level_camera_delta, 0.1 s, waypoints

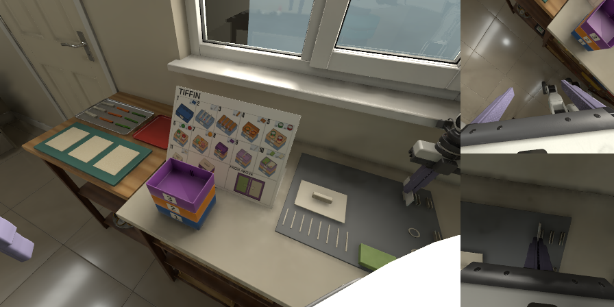R 567 533 389, 0 100 1, 90 0 -44, 2. L -348 290 83, 0 100 0, 91 0 41, 128. Base. Head -24 44. Camera 585, 0 70 72, 100 0 0

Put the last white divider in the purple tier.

R423466473499499500499 L500500500 B500500500 E501500
